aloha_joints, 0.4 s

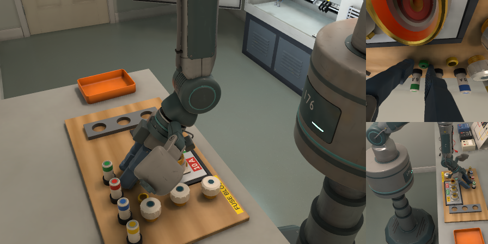R joints -4 59 121 0 -36 12, 585 41 30, 58 5 -81, 9 99 12, 30. Torso joints 327. Camera 569 567 566, -15 -79 -60, -98 19 0
[-0.072, 1.032, 2.109, -0.008, -0.628, 0.214, 0.34, 0.327]

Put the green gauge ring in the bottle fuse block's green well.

[-0.073, 1.035, 2.107, -0.006, -0.628, 0.212, 0.15, 0.327]
